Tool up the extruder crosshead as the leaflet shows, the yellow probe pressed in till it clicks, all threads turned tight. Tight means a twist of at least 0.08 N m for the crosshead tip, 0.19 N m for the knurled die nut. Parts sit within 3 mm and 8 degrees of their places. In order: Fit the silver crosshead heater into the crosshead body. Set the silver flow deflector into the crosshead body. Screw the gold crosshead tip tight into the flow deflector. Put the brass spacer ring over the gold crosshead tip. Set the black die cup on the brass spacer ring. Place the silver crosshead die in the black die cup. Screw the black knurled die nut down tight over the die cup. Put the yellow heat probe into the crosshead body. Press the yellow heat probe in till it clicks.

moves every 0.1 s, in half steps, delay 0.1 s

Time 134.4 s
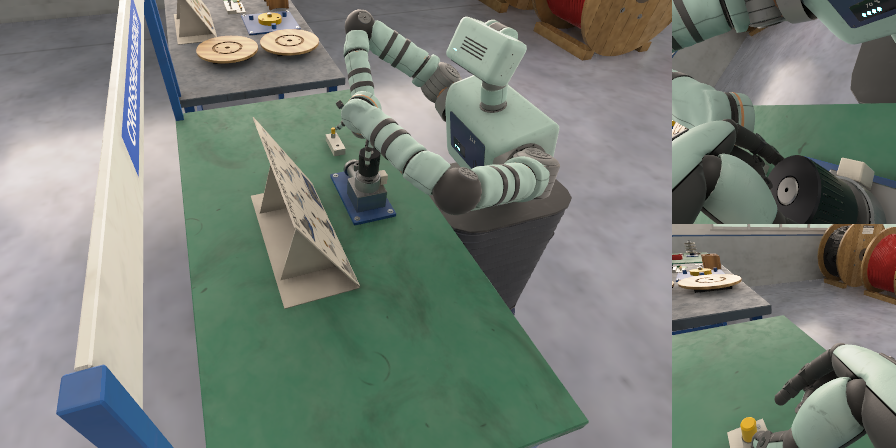C545 R503687554438571532546500589016t512519604i513560606m505536562e517616575 L521664480501600499485499401040t513497605i512425606m505463562e558628403

L503496503503470503500t500496500i500504500
Lt500501500i501500500
L503498501500500500500t501491500i501508500m500500499
L503498501498504501500t502481499i501517499m500500497
L503498501500518500500t502474497i501524497
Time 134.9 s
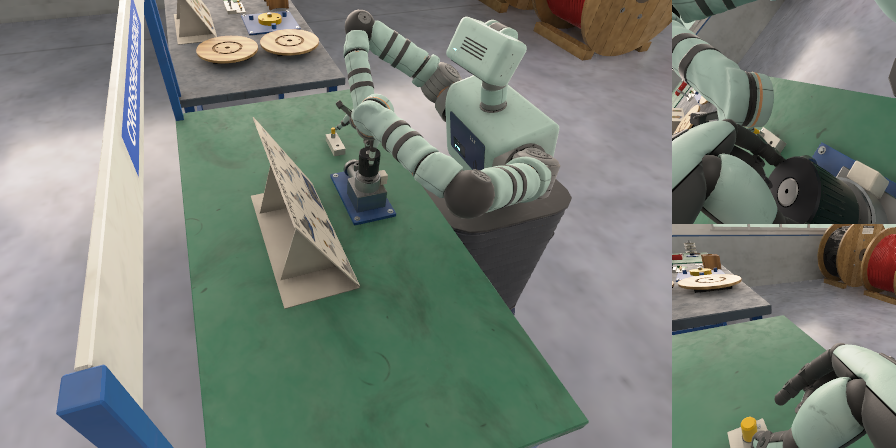C545 R503688554438571532546500589016t512519604i513560606m505536562e517616575 L521664480500600500504500400036t512494605i513429606m505463562e562626398

L502498499500538500500m500500497
L502498499498572501500t501473496i502524496m500500497
L501498502500602500500
L501498502500616500500t501475495m500500497
L503498501501618502500i503525495
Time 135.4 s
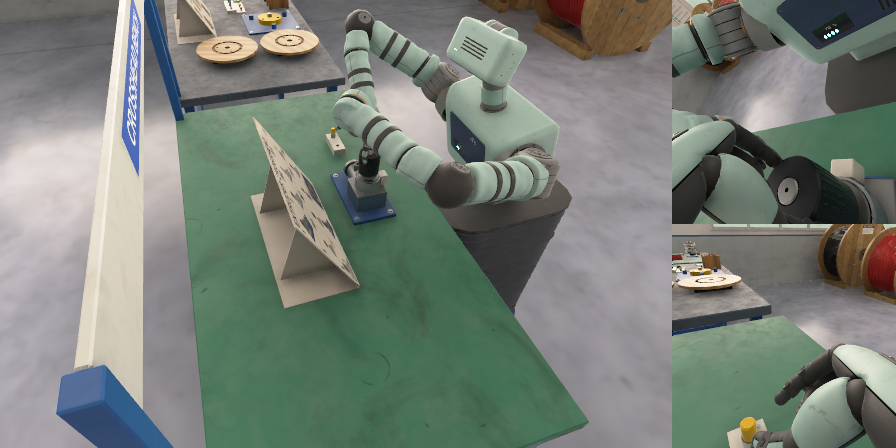C545 R503688554438571532546500589016t513519604i513560606m505536562e517616575 L521664480500600500444500417033t514492605i512429606m505463557e555628407

L503498503500618500500
L503498503498618501500t499476496m500500498
L503498503499618503500
L503498501499618503500
L503498501498616501500t497475496m500499498
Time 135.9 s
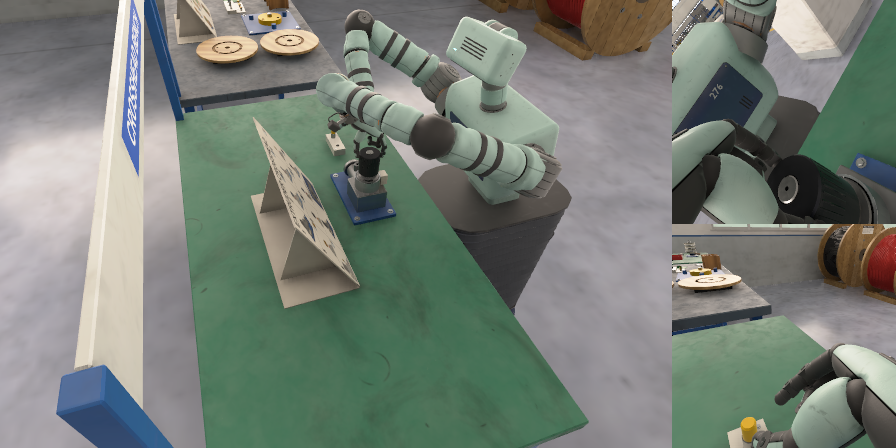C545 R503688554438571533546500589016t512519604i513560606m505536562e517616575 L521664480500600501401500514033t515492605i512429605m505463554e549618433

L503498501498618501500
L503496501499620503500
L504496500499618503500
L504498499498618501500t496477496i504526496
L504498499498618501500
